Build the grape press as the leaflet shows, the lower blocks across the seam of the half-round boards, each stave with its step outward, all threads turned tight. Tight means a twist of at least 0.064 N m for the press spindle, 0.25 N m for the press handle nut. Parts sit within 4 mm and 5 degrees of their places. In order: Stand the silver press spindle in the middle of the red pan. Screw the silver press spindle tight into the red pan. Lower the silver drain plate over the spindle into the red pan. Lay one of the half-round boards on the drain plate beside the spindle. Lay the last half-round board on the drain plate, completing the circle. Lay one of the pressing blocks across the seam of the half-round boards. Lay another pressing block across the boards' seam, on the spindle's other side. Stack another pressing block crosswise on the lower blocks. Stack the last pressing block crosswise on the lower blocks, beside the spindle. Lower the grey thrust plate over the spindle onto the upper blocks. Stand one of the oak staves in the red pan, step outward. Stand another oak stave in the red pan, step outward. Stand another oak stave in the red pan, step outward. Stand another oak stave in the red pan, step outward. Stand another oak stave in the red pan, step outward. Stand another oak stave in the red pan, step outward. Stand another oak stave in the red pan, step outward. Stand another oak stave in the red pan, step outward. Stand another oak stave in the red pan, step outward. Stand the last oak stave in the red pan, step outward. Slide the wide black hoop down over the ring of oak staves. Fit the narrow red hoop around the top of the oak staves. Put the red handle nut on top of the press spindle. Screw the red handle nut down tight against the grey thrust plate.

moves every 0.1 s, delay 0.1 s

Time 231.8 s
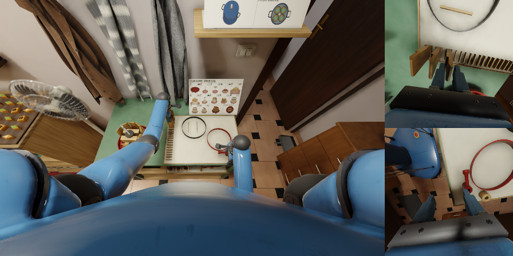C561 R560695305500600500503500600066e559653227 L462705381500600501500501400021e456635302 E500561

hold
hold
hold
hold
hold
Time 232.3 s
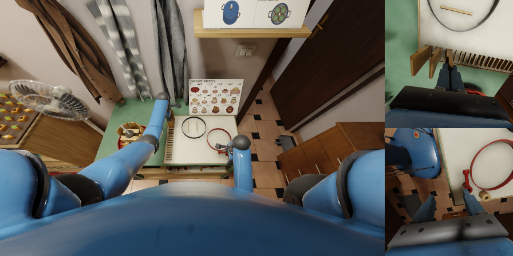C561 R560695305500600500503500600066e559653227 L462705381500600500500500400008e456635302 E500561

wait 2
L500489499
L498479496500504500500
L488478484500519500500
L478481469500536501500
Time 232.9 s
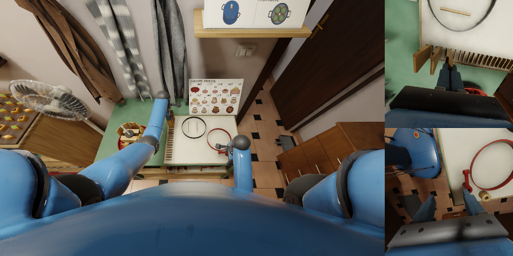C561 R560695305500600500503500600066e559653227 L462701380500600501498501400007e456636300 E500561

L472483461501546501500
L469484459501549502500
L468483459500550503500
L468484460500551503500
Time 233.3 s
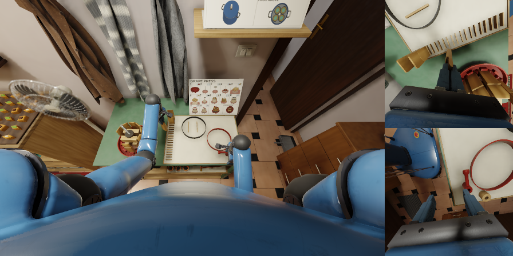C561 R560695305500600500503500600066e559653227 L453694367500600503447502416007e451646284 E500561

L468487457500551504500
L469491453499550505500
L469497451498549505500
L469502451496549504500
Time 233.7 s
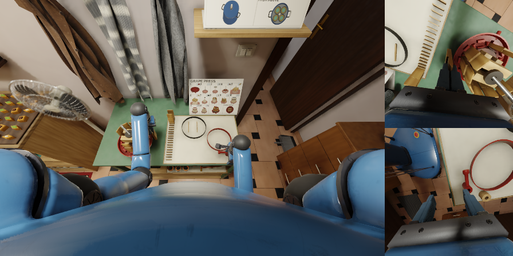C561 R560695305500600500503500600066e559653227 L437687346497600505401498486007e449652267 E500561

L467505458496548503500
L464506468496546502500
L466506484496539500500
L470505499496531498500
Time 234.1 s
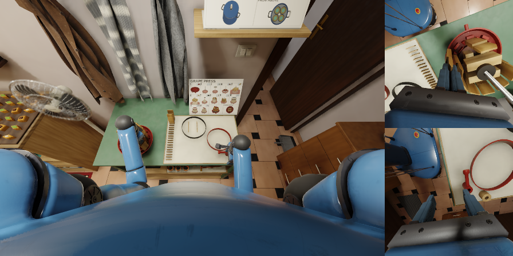C561 R560695306500600500503500600066e559653227 L422688328496600503417495555007e449654254 E500561

L476505507498522498500
L482506508499515498500
L490503505500508499500
L497500502
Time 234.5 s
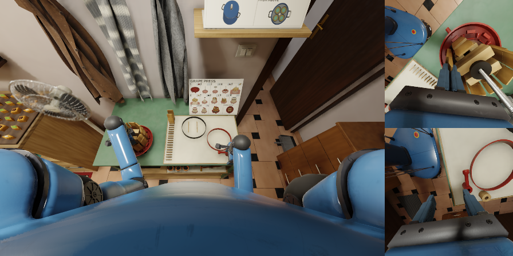C561 R560695305500600500503500600066e559653227 L412691329500600500442500581007e445653259 E500561

L500499500500500500500
hold
L500500500
L500502500
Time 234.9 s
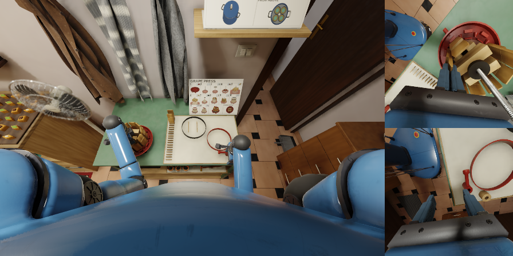C561 R560695306500600500503500600066e559653227 L411691330501600500444500583007e444653260 E500561

L501504501
L501504501
L500504500
L500504499
